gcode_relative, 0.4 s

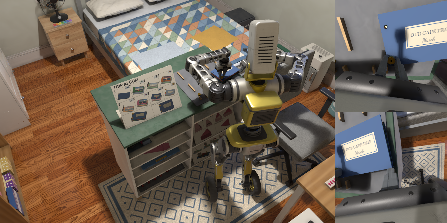R 517 -131 875, 21 28 -94, 48 -86 -15, 0. L 464 40 887, 0 0 -100, 12 -99 0, 21. Base. Camera -1004 633 2245, 66 -8 -75, -16 -99 -3

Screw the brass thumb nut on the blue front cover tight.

T2 G91 G1 X-0.3 Y-0.4 Z0.0 A-0.1 B0.1 C-28.9 S13.9
